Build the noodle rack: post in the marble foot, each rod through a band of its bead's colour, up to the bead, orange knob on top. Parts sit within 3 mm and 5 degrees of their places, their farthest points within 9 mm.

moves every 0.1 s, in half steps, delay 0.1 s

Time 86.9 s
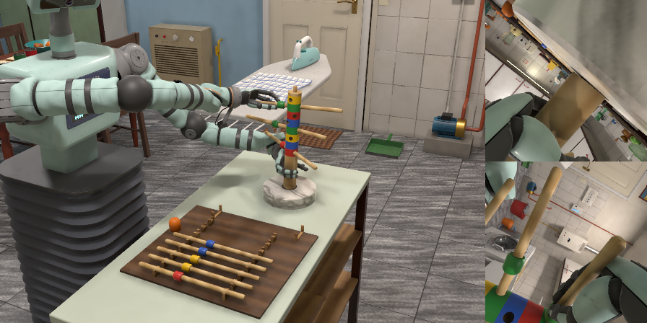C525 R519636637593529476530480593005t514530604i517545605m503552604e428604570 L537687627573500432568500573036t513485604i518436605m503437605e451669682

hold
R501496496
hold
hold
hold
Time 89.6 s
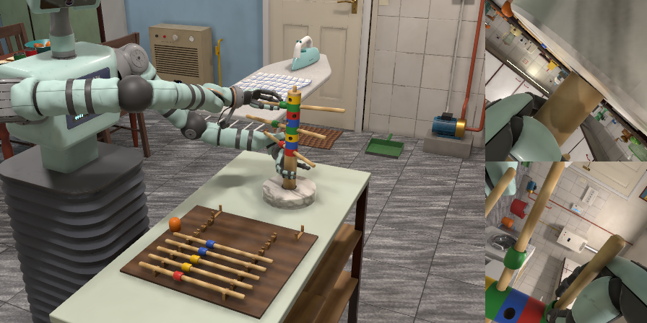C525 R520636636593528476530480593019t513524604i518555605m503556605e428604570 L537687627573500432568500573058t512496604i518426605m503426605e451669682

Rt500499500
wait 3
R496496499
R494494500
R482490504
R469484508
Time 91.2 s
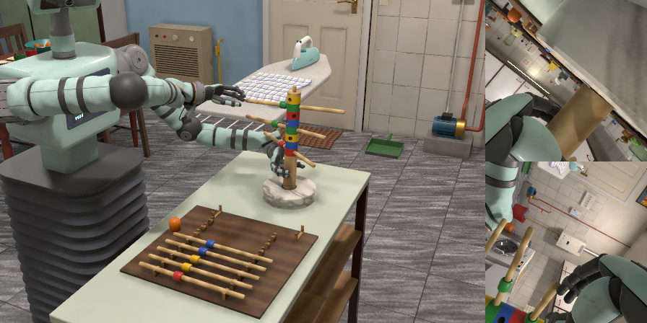C525 R491634637592530476531481593022t513522604i518557605m503557605e427599558 L533688632573500432568500573058t513496604i518425605m503426605e446673687

R470550411500506515500e484514430 L453500538
R472554406499506517500e479512427 L454500540t500496500i500503500m500503500
R473556408499506517500e475514426 L451498545t500494500i500505500m500505500
R474558410499504517500e472516431 L446496548i500505500e452514526
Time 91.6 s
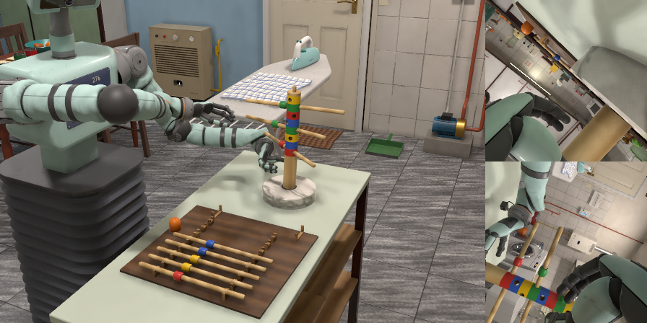C525 R483644619588540473535484592022t513522604i518557605m503557605e424601542 L523688641573500432568500573057t513496604i518426605m503426605e435676694

R474560412498504515500e469514434 L442496550t500495500i500505500m500505500e449514516
R472562412498506515500e466518437 L442496550t500495500i500505500m500505500
R470562413498506515500e462520439 L449494550i500505500m500505500
R473562414500504515500e462516445 L456492554503502501500t500496500i500505500m500505500
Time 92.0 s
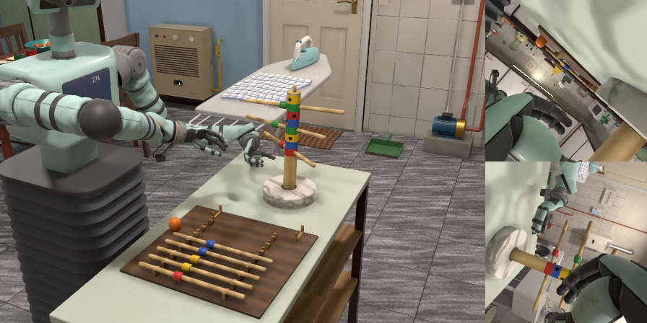C525 R478658600582549470540489591022t513522604i518557605m503557605e417605527 L511688652573500432568500573044t513489604i518432605m503432605e423679700

R474564416500504515500e461514449 L472488559506504505500t500496500i500505500m500505500
R472564419498504515500e460516454 L491484564506504506500t500496500i500505500m500505500
R472566419498504515500e460516458 L504478566509504510500t500496500i500505500m500505500
R471568421500504515500 L512474565512504511500t500496500i500505500m500505500
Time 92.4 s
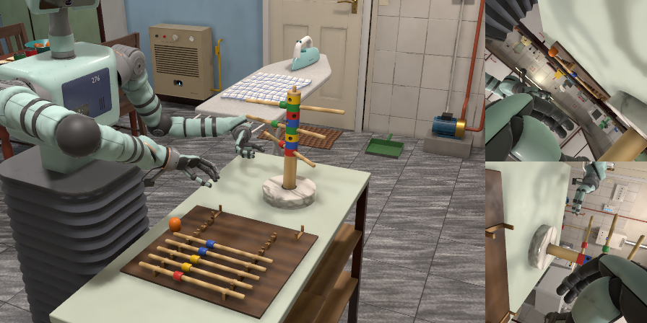C525 R472673581575558468543494590022t513522604i518557605m503557605e408609515 L505686665572505431569499572033t513484604i518438605m503438605e418676710

R472564425500504513500 L514468557509504510500t500496500i500505500m500505500
R474560431500504513500 L512460544507504508500t500496500i500505500m500505500
R479544448499504509500 L506454525506502505500t500496500i500505500m500505500
R485528465498502507500 L501452510t500496500i500505500m500506500
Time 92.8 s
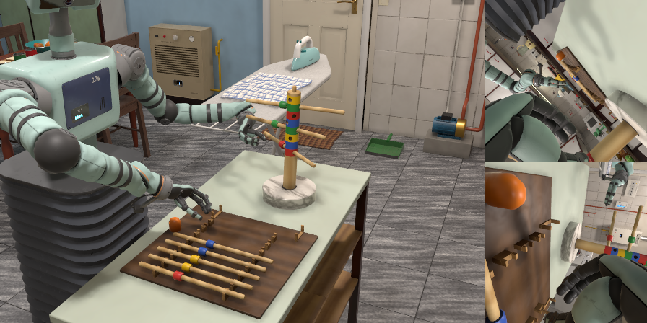C525 R466688565568565466546499589022t513522604i518557605m503557605e398614507 L508680678569516429572500570023t513480604i518444605m503444605e423668720

R490512482 L499460503500500500500t500495500i500505500m500506500
R496502495 L498472501t500495500i500505500m500505500
Lt500495500i500504500
L498494501500500500500t500495500
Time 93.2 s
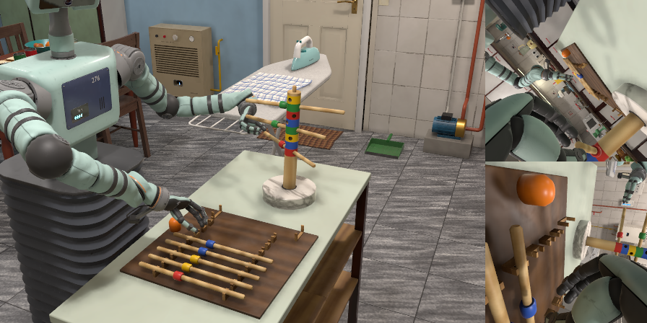C525 R464693560565567465547501588022t513522604i518557605m503557605e396615505 L509673679569517429572499569012t513475605i518450605m503451606e424665723

Lt500495500
Lt500497499i500503499m500502499
L497496497t500498500i501500500m501500500
L500498494i500499500
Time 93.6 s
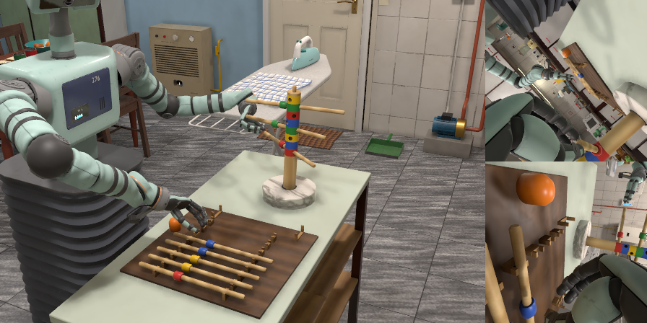C525 R464693560565567465547501588022t513522604i518557605m503557605e396615505 L509672679568517429572500569004t513470604i517453605m503453605e424665723

L503498491i500499500
L507500487
L509502482m499500500
L510500480
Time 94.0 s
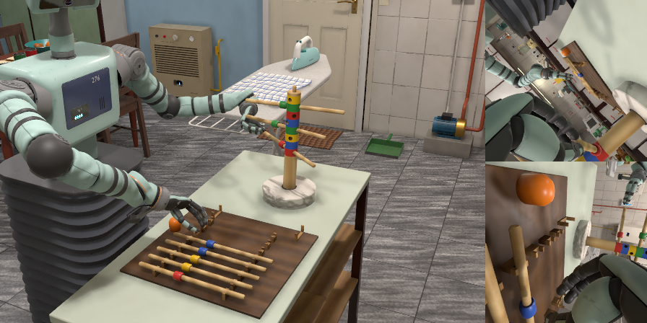C525 R464693560565567465547501588022t513522604i518557605m503557605e396615506 L510673677568517429572500569003t513469605i518453605m504453605e425665722

L509498481
L507496481
L505496482
L505496484
